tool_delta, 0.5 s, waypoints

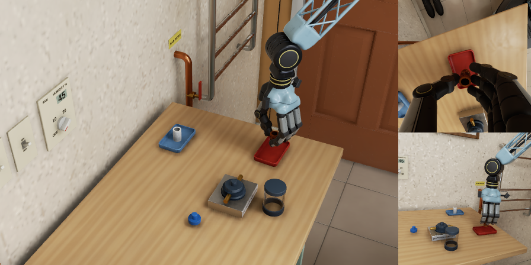R 222 1009 1314, -1 100 0, 70 1 -72, 22, tips 0 -22 175, 30 19 177, 0 23 178, -30 18 177. Camera 1083, 0 61 79, 100 0 0

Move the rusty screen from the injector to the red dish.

R500500524500499500486t500504499i500500500m500494498r500500500
